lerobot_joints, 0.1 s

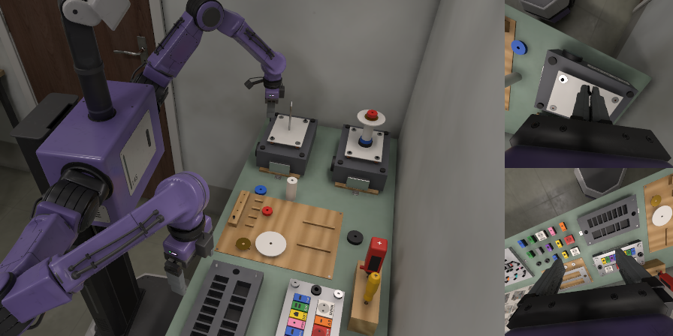R joints 159 79 48 123 64 134 -170, 369 -330 373, 0 0 -100, 29 96 0, 94. L joints 148 23 -32 99 13 -50 -19, 418 530 184, -1 0 -100, -13 99 0, 8. Torso joints 780. Base. Camera 565 -805 1092, -12 74 -66, 99 17 1
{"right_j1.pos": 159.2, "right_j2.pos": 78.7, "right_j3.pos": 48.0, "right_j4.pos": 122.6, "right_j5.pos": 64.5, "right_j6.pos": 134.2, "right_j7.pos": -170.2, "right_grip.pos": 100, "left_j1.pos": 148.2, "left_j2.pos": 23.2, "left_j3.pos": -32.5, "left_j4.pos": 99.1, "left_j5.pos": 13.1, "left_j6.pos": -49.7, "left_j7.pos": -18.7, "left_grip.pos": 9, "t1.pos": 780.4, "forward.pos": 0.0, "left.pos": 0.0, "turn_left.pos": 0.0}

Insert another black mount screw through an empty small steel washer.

{"right_j1.pos": 159.2, "right_j2.pos": 78.6, "right_j3.pos": 48.0, "right_j4.pos": 122.6, "right_j5.pos": 64.5, "right_j6.pos": 134.2, "right_j7.pos": -170.1, "right_grip.pos": 100, "left_j1.pos": 141.5, "left_j2.pos": 30.8, "left_j3.pos": -32.2, "left_j4.pos": 81.8, "left_j5.pos": 15.3, "left_j6.pos": -58.9, "left_j7.pos": -17.3, "left_grip.pos": 0, "t1.pos": 780.4, "forward.pos": 0.0, "left.pos": 0.0, "turn_left.pos": 0.0}
